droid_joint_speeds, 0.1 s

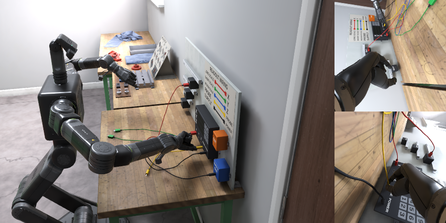R joints 75 60 -88 93 111 -13 -103, 613 -243 64, 87 0 -49, 0 100 0, 0, tips 15 38 124, 17 54 125, 7 44 65, -9 41 58, -21 40 52. L joints 105 102 -88 140 86 -47 -43, 373 327 194, 66 24 -71, -35 94 0, 19, tips 15 -23 125, 15 -70 126, 7 -44 74, -10 -40 66, -22 -39 59. Torso joints 291. Base. Camera 291 -1503 908, 14 89 -44, 99 -17 -3

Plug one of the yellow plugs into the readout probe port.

[-0.03, -0.04, 0.05, -0.06, 0.03, -0.03, -0.05, 1.00, 0.000, 0.000, 0.000, 0.000, 0.000, 0.000, 0.000, 0.011, -0.016, 0.000, 0.000, 0.000, -0.003, 0.009, -0.009, 0.00, -0.01, 0.00, -0.01, 0.00, 0.00, 0.00, 0.80, 0.000, 0.000, 0.000, 0.000, 0.000, 0.000, 0.000, 0.000, 0.000, 0.000, 0.000, 0.000, 0.000, 0.000, 0.000, 0.000, 0.000, 0.000, 0.00]
